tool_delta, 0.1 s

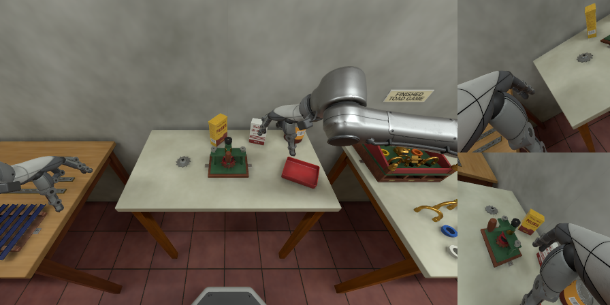R 147 373 408, 0 100 0, -58 0 82, 104, tips 9 -10 133, 26 112 135, 7 113 135, -11 43 71. L -443 435 282, 11 99 3, 1 3 -100, 104, tips 9 10 133, 26 -112 135, 7 -113 135, -11 -44 72. Base. Head 0 46. Camera 1340, 0 72 69, 100 0 0

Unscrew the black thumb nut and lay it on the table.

R500500500t500500500m500500500r500500500 L520484507501505502500t500500500i500500500r500500500 B500500500
